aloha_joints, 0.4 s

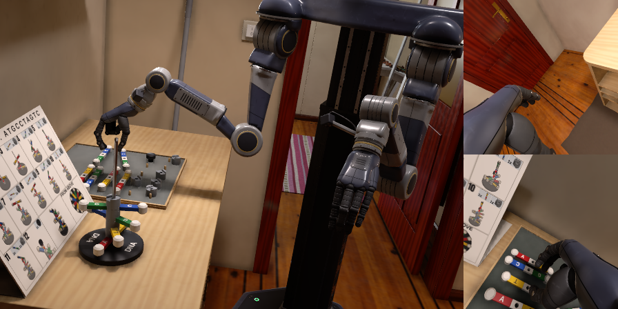R joints 22 18 43 101 -9 -77 7, 327 -572 881, 13 4 -99, 30 -95 0, 32, tips 15 26 124, 23 73 125, 6 72 125, -10 40 65, -21 39 59. L joints -9 18 -5 114 -7 -96 12, 472 126 951, 0 0 -100, -100 0 0, 96, tips 15 12 123, 21 -106 124, 4 -106 125, -13 -107 122, -28 -104 102. Torso joints 615. Base. Camera 1460 254 1417, -87 -35 -35, -41 90 12
[-0.163, 0.319, -0.092, 1.981, -0.127, -1.670, 0.206, 1.00, 0.015, 0.012, 0.123, 0.021, -0.106, 0.124, 0.004, -0.106, 0.125, -0.013, -0.107, 0.122, -0.028, -0.104, 0.102, 0.384, 0.312, 0.745, 1.766, -0.159, -1.337, 0.120, 0.33, 0.015, 0.026, 0.124, 0.023, 0.073, 0.125, 0.006, 0.072, 0.125, -0.010, 0.040, 0.065, -0.021, 0.039, 0.059, 0.615, 0.000, 0.000, 0.000]

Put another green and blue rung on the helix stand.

[-0.163, 0.319, -0.093, 1.981, -0.128, -1.670, 0.207, 1.00, 0.015, 0.012, 0.123, 0.021, -0.106, 0.124, 0.004, -0.106, 0.125, -0.013, -0.107, 0.122, -0.028, -0.104, 0.102, 0.681, 0.428, 0.791, 1.615, -0.090, -1.304, -0.277, 0.23, 0.015, 0.030, 0.123, 0.023, 0.068, 0.125, 0.006, 0.070, 0.125, -0.010, 0.040, 0.065, -0.021, 0.039, 0.059, 0.615, 0.000, 0.000, 0.000]
